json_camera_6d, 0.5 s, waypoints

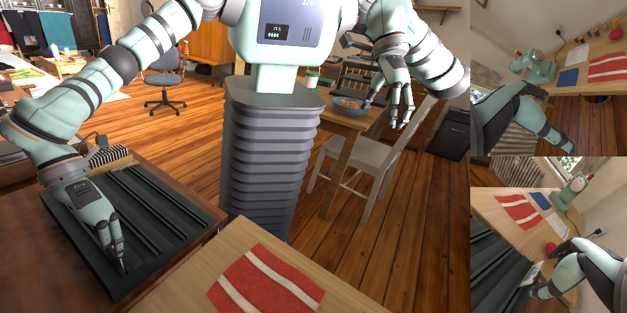R -214 140 392, -8 85 52, 77 39 -51, 40, tips 12 3 104, 12 75 105, 5 36 62. L 300 -90 488, -7 85 52, -13 -53 84, 81, tips 13 10 103, 18 -89 104, 3 -90 105. Base. Camera 1217, 7 -85 -52
{"right": {"position": [-0.214, 0.140, 0.392], "rotation": [0.632, -0.364, 0.684, 0.771, 0.386, -0.507], "gripper": 0.040, "thumb": [0.012, 0.003, 0.104], "index": [0.012, 0.075, 0.105], "middle": [0.005, 0.036, 0.062]}, "left": {"position": [0.300, -0.090, 0.488], "rotation": [-0.989, 0.005, -0.148, -0.128, -0.530, 0.839], "gripper": 0.081, "thumb": [0.013, 0.010, 0.103], "index": [0.018, -0.089, 0.104], "middle": [0.003, -0.090, 0.105]}, "base": [0.000, 0.000, 0.000]}

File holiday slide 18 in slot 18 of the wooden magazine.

{"right": {"position": [-0.212, 0.155, 0.404], "rotation": [0.633, -0.361, 0.684, 0.770, 0.380, -0.512], "gripper": 0.039, "thumb": [0.012, 0.004, 0.104], "index": [0.012, 0.075, 0.105], "middle": [0.005, 0.036, 0.062]}, "left": {"position": [0.300, -0.089, 0.488], "rotation": [-0.989, 0.004, -0.149, -0.128, -0.529, 0.839], "gripper": 0.081, "thumb": [0.013, 0.010, 0.103], "index": [0.018, -0.089, 0.104], "middle": [0.003, -0.090, 0.105]}, "base": [0.000, 0.000, 0.000]}
